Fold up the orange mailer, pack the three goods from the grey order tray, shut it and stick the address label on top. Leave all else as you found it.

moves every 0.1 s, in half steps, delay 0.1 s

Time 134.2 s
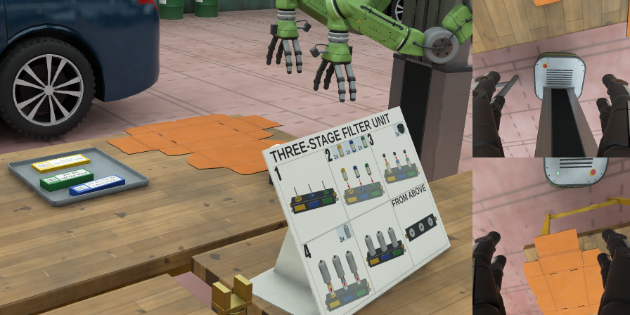C519 R545603779500600500540500408126t518426647i518574647m482574647r482426647e608569812 L579611723500600500460500591126t518574647i518426647m482426647r482574647e651573719

hold
R502500500 B500499501
B500496503
B500492507
L501498502 B500489511
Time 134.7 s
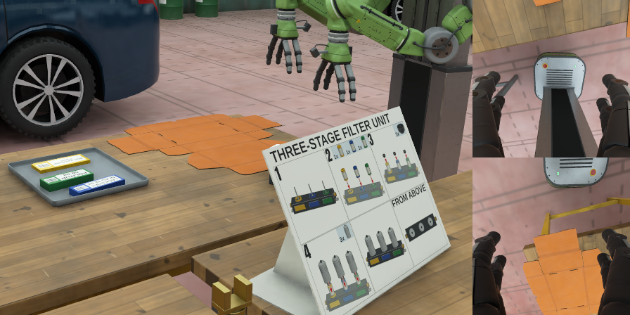C519 R544603779500600500541500409126t518426647i518574647m482574647r482426647e608569813 L579611724500600500459500591126t518574647i518426647m482426647r482574647e651573719

R499500504 B500485514
B500480518
B500476521
L499500504 B500474525
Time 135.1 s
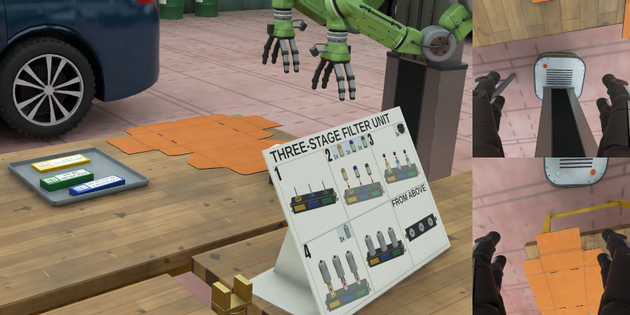C519 R541603781500600500545500411126t518426647i518574647m482574647r482426647e604569817 L578611727500600500455500589126t518574647i518426647m482426647r482574647e651573726

B501470528
B501466531
B501463534
B501460537
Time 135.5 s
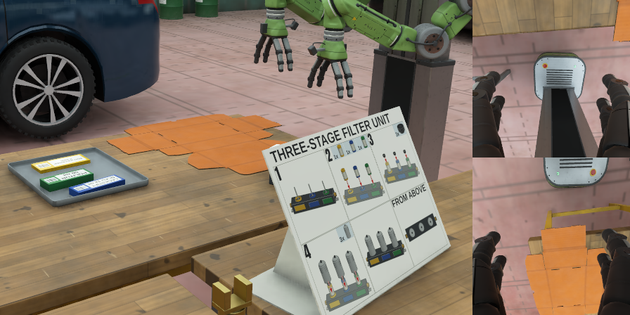C519 R535603785500600500553500415126t518426647i518574647m482574647r482426647e595569825 L576611734500600500447500585126t518574647i518426647m482426647r482574647e649573738

B501456540
B501454543
B502451546
B502448548
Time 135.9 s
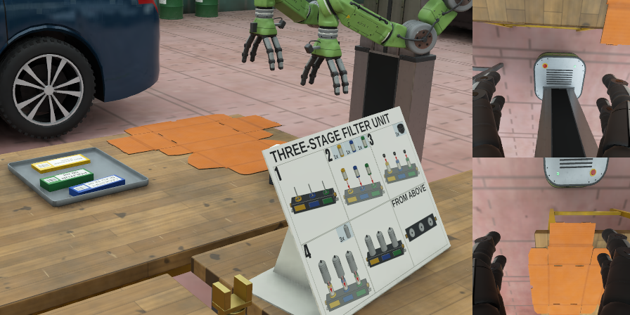C519 R526603789500600500563500422126t518426647i518574647m482574647r482426647e581569836 L573611744500600500437500578126t518574647i518426647m482426647r482574647e645573756

B502445550
B502443553
B503441555
B503438557
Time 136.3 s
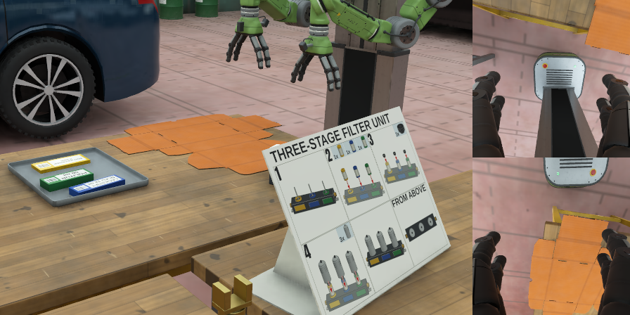C519 R513603792500600500574500433126t518426647i518574647m482574647r482426647e561569847 L567611755500600500426500567126t518574647i518426647m482426647r482574647e637573777

B503436558
B503435560
B503433562
B503432563
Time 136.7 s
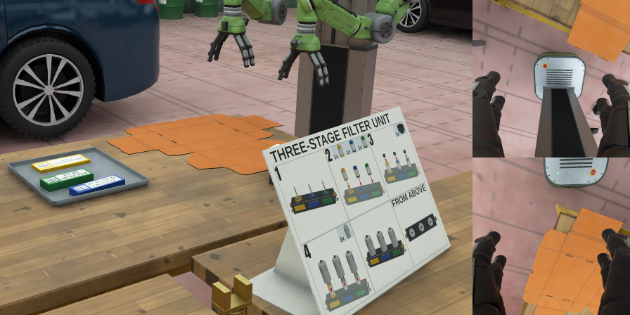C519 R499603793500600500585500447126t518426647i518574647m482574647r482426647e536569855 L558611766500600500415500553126t518574647i518426647m482426647r482574647e623573800

B503431563
B504431564
B504430565
B504429566
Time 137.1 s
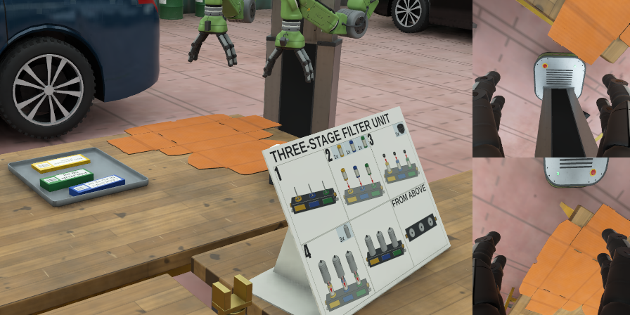C519 R483603792500600500593500464126t518426647i518574647m482574647r482426647e508569860 L547611777500600500407500536126t518574647i518426647m482426647r482574647e604573822

B503429566
B504429566
B504428566
B504429565
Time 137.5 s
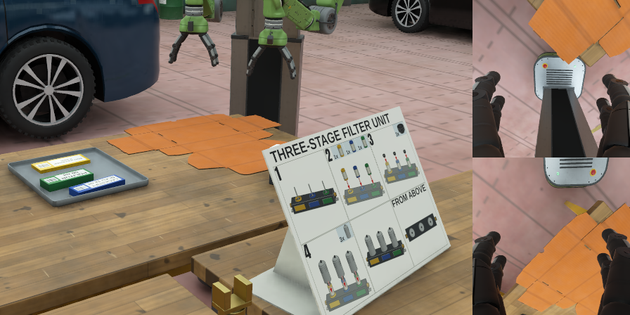C519 R468603787500600500599500483126t518426647i518574647m482574647r482426647e479569859 L533611785500600500401500517126t518574647i518426647m482426647r482574647e581573841

B503431564
B503431564
B503432564
B504433562
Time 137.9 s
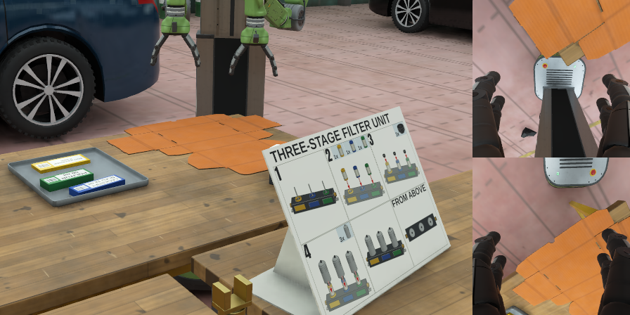C519 R453603780500600500600500502126t518426647i518574647m482574647r482426647e451569853 L518611790500600500400500498126t518574647i518426647m482426647r482574647e554573854

B503434560
B503436558
B503438558
B503440556
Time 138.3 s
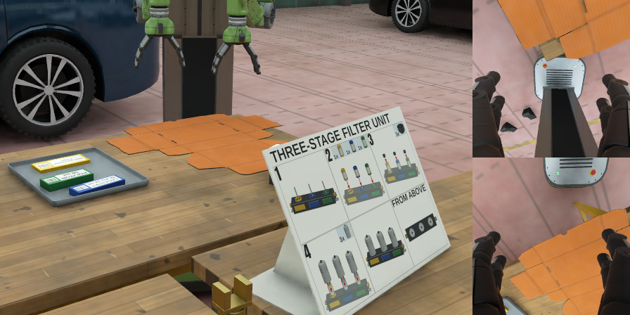C519 R442603771500600500598500520126t518426647i518574647m482574647r482426647e426569841 L503611792500600500402500480126t518574647i518426647m482426647r482574647e527573862

B502442554
B502444551
B502447549
B502450547
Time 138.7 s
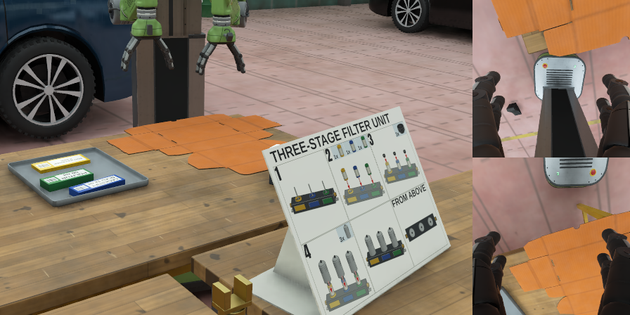C519 R433603761500600500594500535126t518426647i518574647m482574647r482426647e406569828 L491611792500600500406500465126t518574647i518426647m482426647r482574647e503573864

B501453544
B501455541
B501458538
B501462535
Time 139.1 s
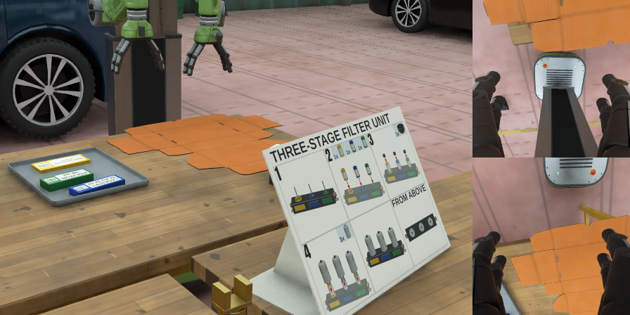C519 R427603752500600500588500547126t518426647i518574647m482574647r482426647e391569815 L480611790500600500412500453126t518574647i518426647m482426647r482574647e482573863

B501466532
B501468529
B501472526
B500476523
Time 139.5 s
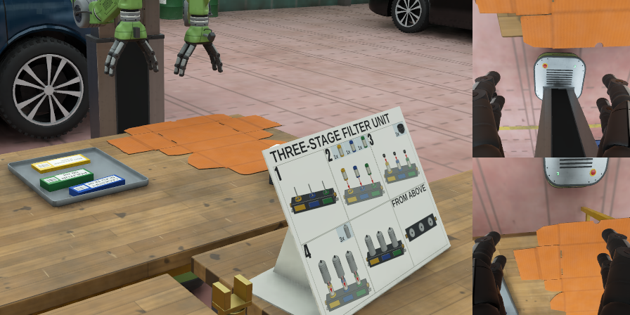C519 R424603745500600500584500555126t518426647i518574647m482574647r482426647e382569804 L473611788500600500416500445126t518574647i518426647m482426647r482574647e467573861

B500480519
B500483515
B500487512
B500491508
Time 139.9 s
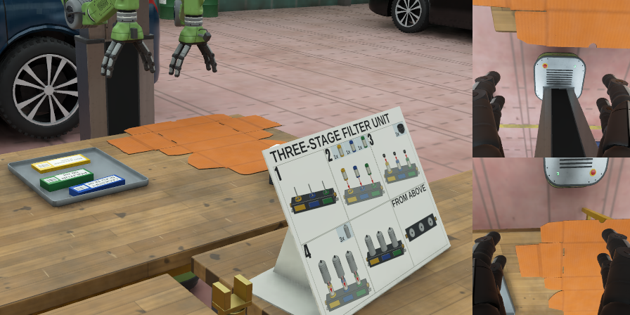C519 R422603741500600500580500559126t518426647i518574647m482574647r482426647e376569796 L469611786500600500420500441126t518574647i518426647m482426647r482574647e459573859

B500495505
hold
hold
hold
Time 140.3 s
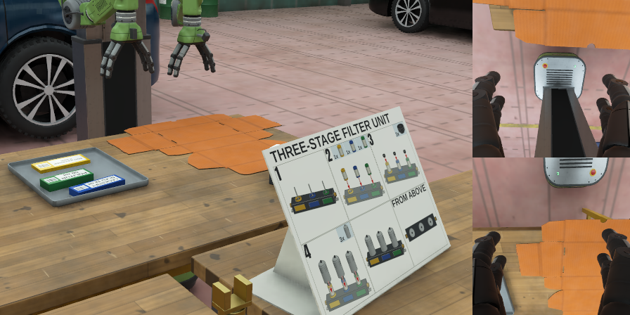C519 R422603740500600500580500560126t518426647i518574647m482574647r482426647e375569794 L468611786500600500420500439126t518574647i518426647m482426647r482574647e456573858

hold
hold
hold
R477528476490488514500t500504500i500496500m500496500r500504500 L552520504501492480500t500495500i500505500m500505500r500495500
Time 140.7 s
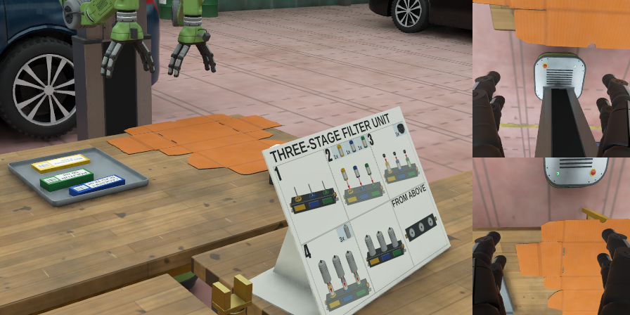C519 R422603740500600500580500560126t518426647i518574647m482574647r482426647e375569794 L468611786500600500420500439126t518574647i518426647m482426647r482574647e456573858

R458556451481474528500t500510500i500490500m500490500r500510500 L607538509502484459500t500490500i500510500m500510500r500490500
R454564435475468535500t500512500i500488500m500488500r500512500 L631540513500482451500t500488500i500512500m500512500r500488500
R457558430475468537500t500510500i500489500m500489500r500511500e506550493 L634530516501484447500t500490500i500511500m500511500r500489500e497520505
R462552427473464537500t500507500i500489500m500489500r500511500 L633520520501486445500t500493500i500511500m500511500r500489500
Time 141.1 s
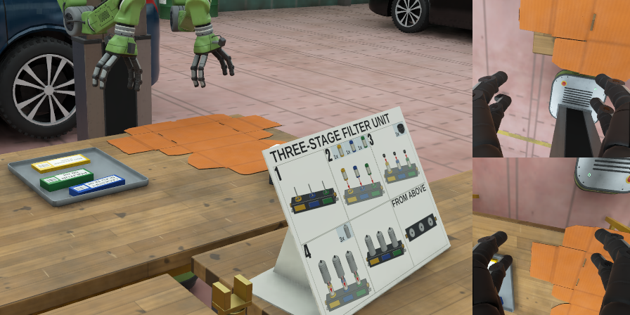C519 R414614729482597485565523572110t518437647i518563647m482563647r482437647e376574794 L491618789527596502430521432110t518563647i518437647m482437647r482563647e455578859

R467546422472460539500t500505500i500489500m500489500r500511500 L632510524500488442500t500495500i500511500m500511500r500489500
R477540416472456540500t500505500i500489500m500489500r500511500 L630496523501492438500t500495500i500511500m500511500r500489500
R488534413469452542500t500506500i500489500m500489500r500511500 L629486521501494436500t500494500i500511500m500511500r500489500
R504528406467444541500t500507500i500489500m500489500r500511500 L624474516501500435500t500493500i500511500m500511500r500489500
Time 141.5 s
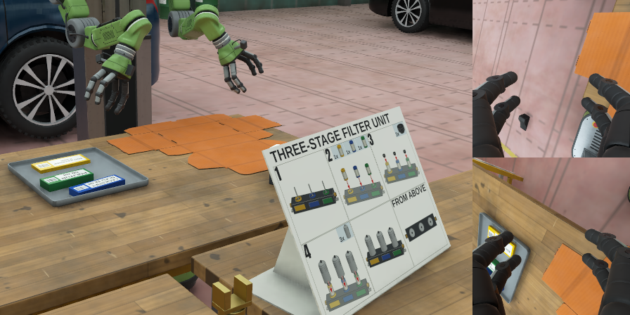C519 R407624711464584460532552580090t518444647i518550647m482550647r482450647e377583792 L520619793563578507450547427090t518556647i518450647m482450647r482550647e454583860

R519522406469442542500t500508500i500489500m500489500r500511500 L615466509501504436500t500492500i500511500m500511500r500489500
R529512423473448537500t500509500i500489500m500489500r500511500 L588464501503508447500t500491500i500512500m500512500r500488500
R533506442479456528500t500509500i500488500m500488500r500512500 L561468494504510458500t500491500i500512500m500512500r500488500
R533504450482462522500t500509500i500488500m500488500r500512500 L547470493503510464500t500491500i500512500m500512500r500488500
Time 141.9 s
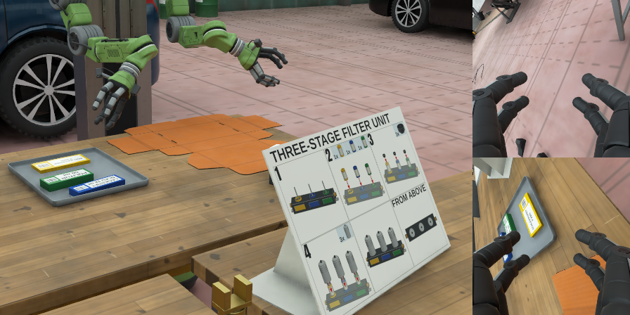C519 R411628692464563431485569571068t518454647i518538647m482538647r482462647e379589790 L543612795588547507471565430067t518546647i518463647m482463647r482537647e453588859

R534502453482464522500t500509500i500487500m500487500r500513500 L545470492502512466500t500491500i500512500m500512500r500488500
R543500457482462524500t500511500i500494500m500494500r500506500 L541472485504514468500t500488500i500506500m500506500r500494500
R553498461482458524500t500512500i500494500m500494500r500506500 L534470477505516470500t500488500i500506500m500506500r500494500
R557498460482458524500t500513500 L533470475505518470500t500488500
